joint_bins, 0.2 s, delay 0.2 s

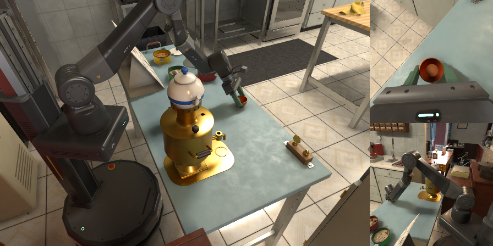R joints -37 65 78 -61 29 104, 673 296 34, 53 -14 -84, -26 -97 0, 58. Torso joints 435. Camera 567 -629 722, -14 72 -68, 99 15 -4

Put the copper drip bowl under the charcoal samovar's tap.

126 124 120 150 157 139 110 128
